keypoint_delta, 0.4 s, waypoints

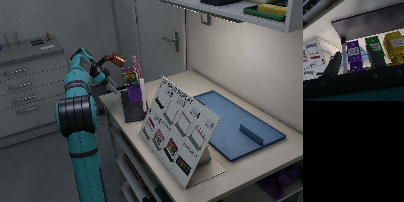R -238 638 1295, 59 80 9, -16 0 99, 61. Base. Camera 809, -4 49 87, 100 8 0

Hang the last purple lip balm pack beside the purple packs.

R413481537501502481495502517 B500500500
